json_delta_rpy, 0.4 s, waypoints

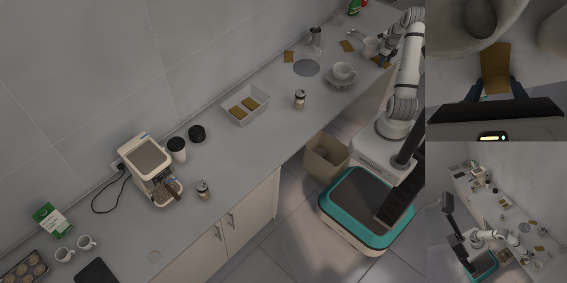R 377 -466 12, 0 0 -100, -14 -99 0, 58. Base. Camera -269 1291 1534, 50 -34 -80, -66 -74 -11

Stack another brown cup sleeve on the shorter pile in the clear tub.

{"arm": {"position": {"x": -8.0, "y": 2.1, "z": 6.8}, "rotation": {"roll": 0.0, "pitch": 0.0, "yaw": -0.1}, "grip": 0.44}, "base": {"forward": 0.2, "left": 0.0, "turn_left": 0.0}}
